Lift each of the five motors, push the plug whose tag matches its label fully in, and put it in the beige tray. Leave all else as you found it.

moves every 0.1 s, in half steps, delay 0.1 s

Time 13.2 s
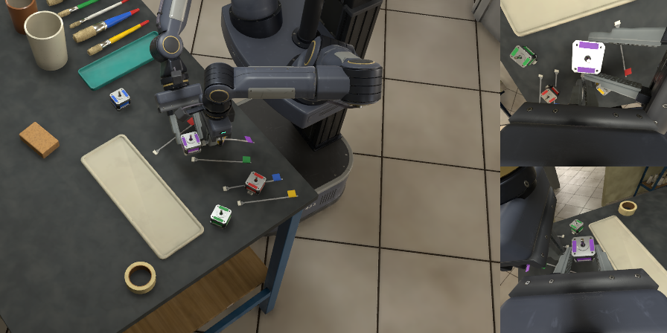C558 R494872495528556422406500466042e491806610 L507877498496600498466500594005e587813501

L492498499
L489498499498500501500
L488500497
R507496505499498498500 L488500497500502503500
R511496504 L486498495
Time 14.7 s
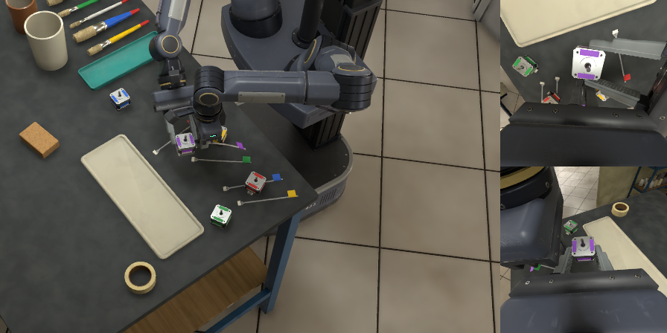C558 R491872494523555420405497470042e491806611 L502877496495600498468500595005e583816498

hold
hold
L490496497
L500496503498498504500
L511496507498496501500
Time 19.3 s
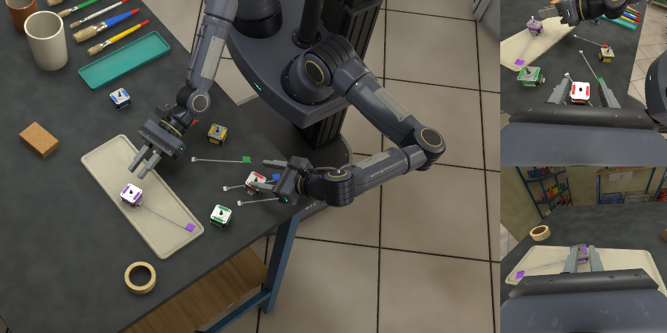C558 R462886481434530431429504570020e519820581 L537886482426551543546493588057e641878501

R504512558516556488500e506506495
R506516553530548474500
R515522552542538462500
R518520549549524452500
R522520544546512446500
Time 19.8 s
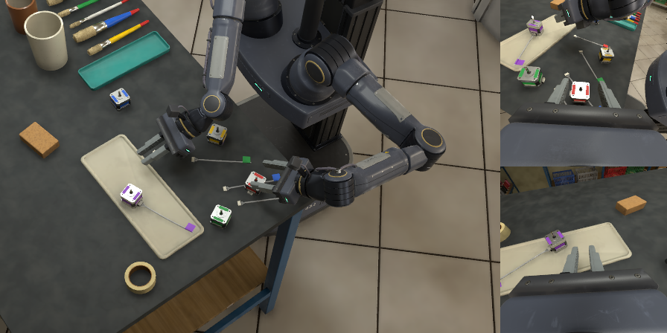C558 R465891494426561472459493591020e513821582 L537886482426551543546493588057e641878501

R522516538543500441500
R523514536539492439500
R523512533533482438500
R523512530529476439500
R522508528521472443500
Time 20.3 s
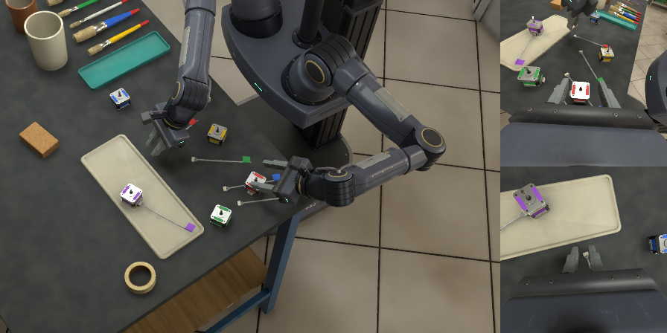C558 R471894503469595494445487582020e496827584 L537886482426551543546493588057e641878501

R521506527515472448500
R517504525508476461500
R513502523504484476500
R511500517503492488500
hold
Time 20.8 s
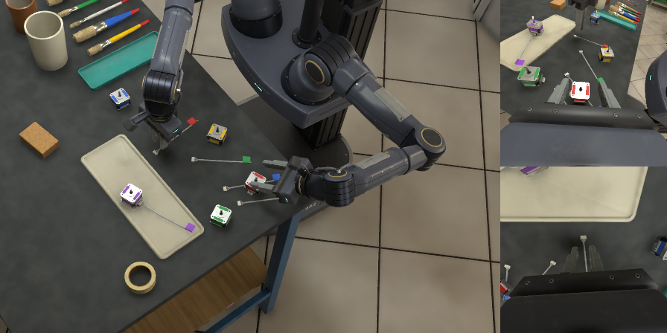C558 R475896508499600500429499570020e488832586 L537886482426551543546493588057e641878501

hold
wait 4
R500500503
hold
hold
hold
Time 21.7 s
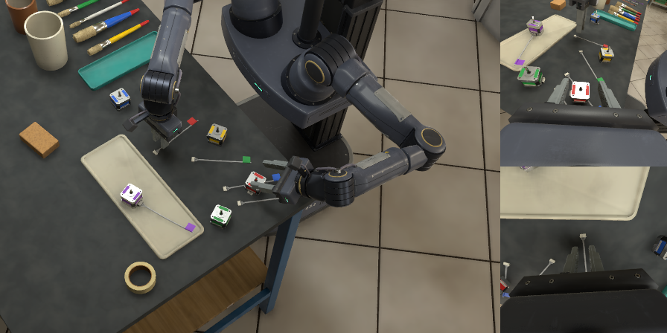C558 R475896509500600500429500570020e488832586 L537886482426551543546493588057e641878501

R500510503 L500512503
R498520501 L498528501
R498530501 L498544501501500502500
R500530503 L498548501
R500526503 L500540503
R500516503500502500480 L500524503498500501460
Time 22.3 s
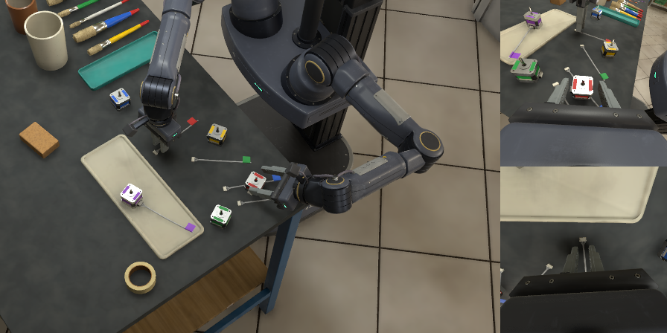C558 R474902508500600500429500570020e486835586 L537896481425550544546492588057e641884502

R500506503 L501510504498500501460
L501502502500500500460
hold
L500498503500500500460
L500498503500500500490
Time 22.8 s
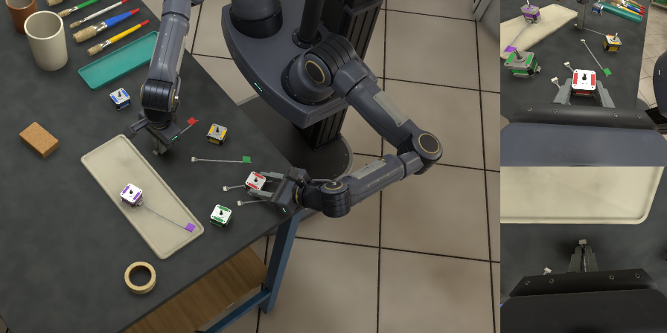C558 R474904508500600500429500571006e486835585 L537898481425550544546493588042e641885503

R500498503 L500496503500500500490
R500484503 L500488503499500498490
R501468504 L500474503
R501452504498504501500 L500456503
R498448507500510500500 L498444507500498503500
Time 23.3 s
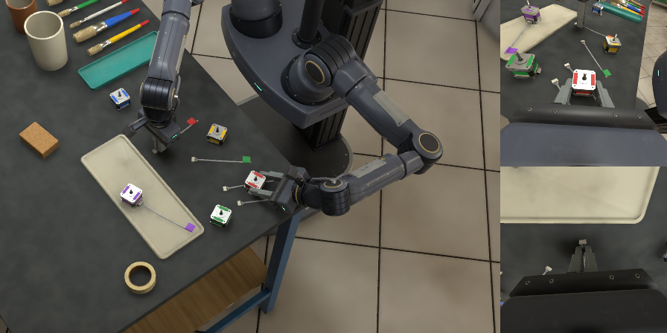C558 R474900508500600500430500571005e487833586 L536895482426551543546493588042e641882502

R495454509500526500500 L485444520
R493468513500540500500 L467456533500496500500
R490476516500550500500 L447466549500494500500
R488480517499554498500 L439478558498490501500
R485480517500556500500 L434484565497486500500
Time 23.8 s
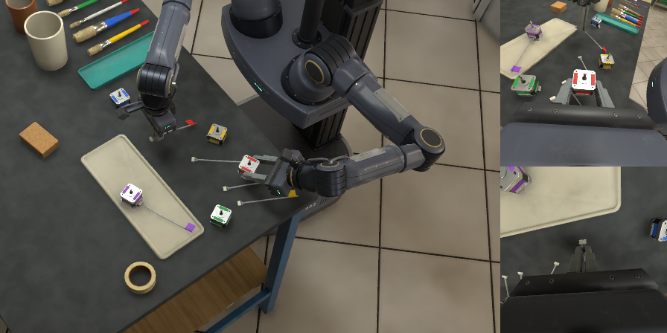C558 R472891511500600500454500589005e487829588 L528884489424551540543493590042e640876499

R485480520500556500500 L432484566497486500500
R486482518500556500500e491494515 L432484566497486500500
R485484520500556500500e485498514 L431486564498486501500
R485484520500556500500e487496513 L431486564498484501500
R483484521500556500500 L431486567497484500500
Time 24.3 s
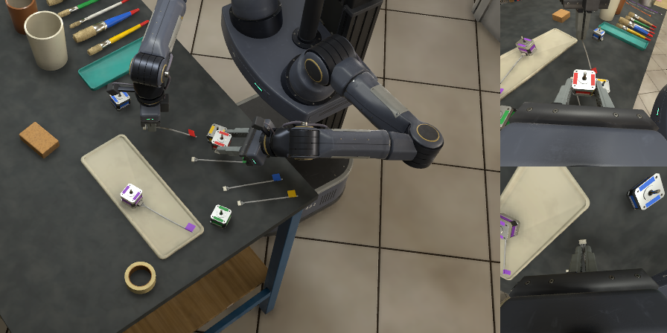C558 R468886515500600500503500600005e484827592 L510881505420552529531495595042e633861495

R485484520500556500500 L432484566497486500500
R483484521500556500500 L434486565497486500500e428364503
R485484520500558500500 L431486564497486500500
R485486520500554500500e490498516 L434486562497486500500
R490488516500540500500 L449488548497488500500
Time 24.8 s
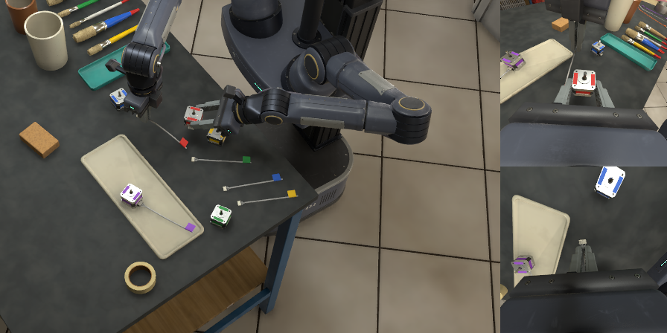C558 R464883519500600500552500586005e483824596 L492878521418554518519497598042e613824498

R494492512500526500500 L467490533
R496492508500522500500 L476492524498494501500
R496494508500520500500 L477494523500494500500
R493494511498520501500 L475494527
R496494511498520501500 L477494526499496498500
